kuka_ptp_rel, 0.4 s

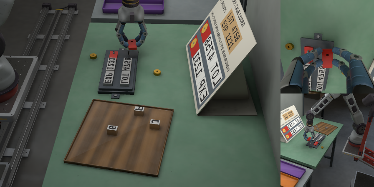R joints -29 27 111 0 42 20, 750 246 70, 0 0 -100, 99 15 0, 25, tips 18 -20 146, 18 21 146, -18 20 146, -18 -20 146. Torso joints 355. Camera 857 -1201 927, -4 80 -60, 100 5 -1

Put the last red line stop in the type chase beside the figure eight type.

PTP_REL {A1 0.74, A2 0.21, A3 3.25, A4 0.10, A5 -3.72, A6 5.00}
GRIP(10.0)
